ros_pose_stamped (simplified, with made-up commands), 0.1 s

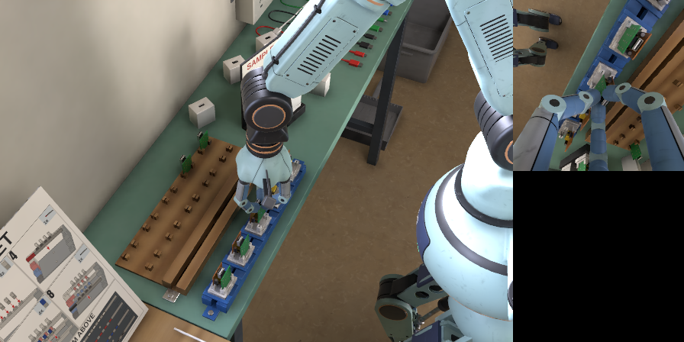R 372 105 100, 2 0 -100, 98 -21 2, 6, tips 0 -6 145, 12 7 145, -11 6 145. Base. Camera 215 805 1031, 15 -63 -76, -97 -23 0
pose: {position: {x: 0.3717, y: 0.1049, z: 0.1001}, orientation: {x: 0.778, y: 0.628, z: 0.009, w: 0.005}}
gripper: {position: 0.0060}
thumb: {thumb_x: 0.0000, thumb_y: -0.0059, thumb_z: 0.1451}
index: {index_x: 0.0125, index_y: 0.0066, index_z: 0.1452}
middle: {middle_x: -0.0114, middle_y: 0.0063, middle_z: 0.1453}
base: {forward: 0.0000, left: 0.0000, turn_left: 0.000}

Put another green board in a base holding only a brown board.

pose: {position: {x: 0.3716, y: 0.1050, z: 0.0933}, orientation: {x: 0.778, y: 0.628, z: 0.009, w: 0.005}}
gripper: {position: 0.0027}
thumb: {thumb_x: 0.0000, thumb_y: 0.0084, thumb_z: 0.1360}
index: {index_x: -0.0077, index_y: -0.0034, index_z: 0.1321}
middle: {middle_x: 0.0097, middle_y: -0.0047, middle_z: 0.1313}
